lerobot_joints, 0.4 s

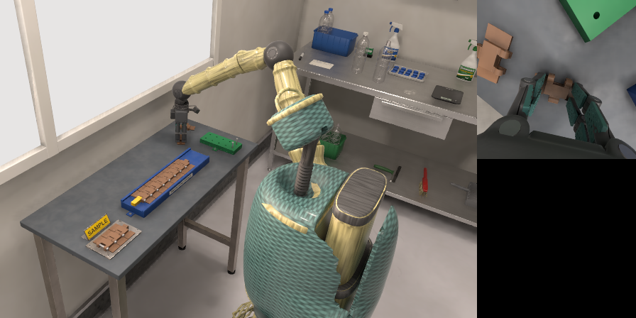R joints 145 25 8 94 148 55 155, 783 -379 25, 1 0 -100, -59 81 0, 51. Torso joints 473. Base. Camera -268 1087 1100, 38 -75 -55, -86 -50 9
{"j1.pos": 144.7, "j2.pos": 25.4, "j3.pos": 8.3, "j4.pos": 93.8, "j5.pos": 148.4, "j6.pos": 54.7, "j7.pos": 154.8, "grip.pos": 46, "t1.pos": 472.8, "forward.pos": 0.0, "left.pos": 0.0, "turn_left.pos": 0.0}

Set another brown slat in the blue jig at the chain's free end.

{"j1.pos": 145.0, "j2.pos": 25.3, "j3.pos": 8.3, "j4.pos": 93.8, "j5.pos": 148.4, "j6.pos": 55.0, "j7.pos": 154.8, "grip.pos": 28, "t1.pos": 472.9, "forward.pos": 0.0, "left.pos": 0.0, "turn_left.pos": 0.0}
